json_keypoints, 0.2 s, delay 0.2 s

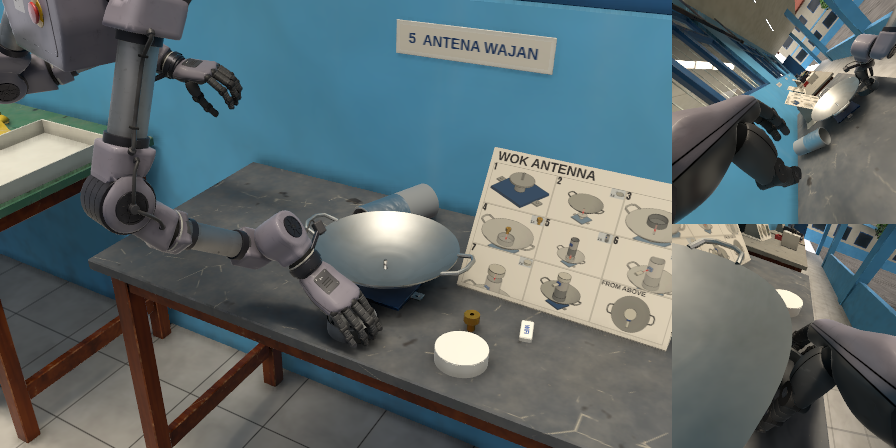R 274 -382 806, 31 5 -95, 15 -99 -1, 96, tips 15 -12 123, 26 106 124, 5 106 125, -16 106 122, -40 102 103. L 356 172 1069, 39 -38 -84, -27 82 -50, 49, tips 15 -15 124, 23 -79 125, 5 -79 125, -14 -79 122, -35 -80 109. Base. Camera -457 -1244 1642, 55 68 -49, 77 -64 -2
{"right": {"points": [236.7, -388.2, 920.1, 265.1, -324.4, 806.6, 282.2, -439.2, 805.7], "thumb": [15.2, -12.4, 122.9], "index": [26.0, 105.7, 124.3], "middle": [5.0, 106.2, 125.4], "ring": [-16.1, 106.3, 122.0], "little": [-39.7, 102.0, 103.2]}, "left": {"points": [309.7, 218.5, 1170.0, 346.5, 200.7, 1052.0, 365.6, 143.8, 1086.8], "thumb": [15.1, -14.6, 124.1], "index": [23.4, -78.9, 125.5], "middle": [5.0, -79.2, 125.3], "ring": [-13.7, -79.4, 121.7], "little": [-34.9, -79.6, 109.5]}, "base": [0.0, 0.0, 0.000]}

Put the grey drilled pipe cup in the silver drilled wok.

{"right": {"points": [236.6, -388.3, 920.2, 265.6, -328.1, 806.7, 281.6, -435.7, 805.8], "thumb": [15.2, -4.4, 124.2], "index": [25.9, 101.9, 125.1], "middle": [5.0, 99.9, 125.4], "ring": [-16.0, 100.4, 122.1], "little": [-38.7, 99.4, 104.7]}, "left": {"points": [309.7, 218.4, 1170.1, 346.4, 201.0, 1051.8, 365.6, 143.5, 1087.1], "thumb": [15.2, -14.4, 124.1], "ring": [-13.6, -79.6, 121.7], "little": [-34.8, -79.8, 109.4]}, "base": [0.1, -0.2, 0.000]}
